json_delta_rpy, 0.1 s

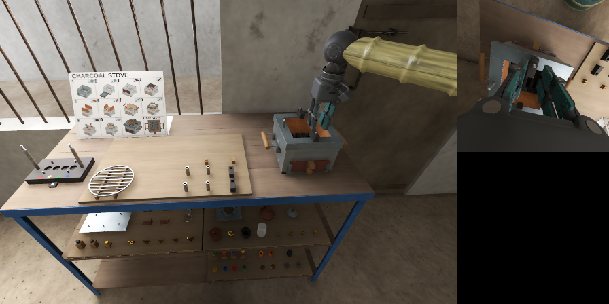R 716 -407 227, 1 0 -100, 9 100 0, 29. Base. Head -9 39. Camera 134 -14 618, 76 -12 -64, -15 -99 0

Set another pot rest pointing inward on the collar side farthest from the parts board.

{"arm": {"position": {"x": 0.3, "y": 11.4, "z": 1.5}}}
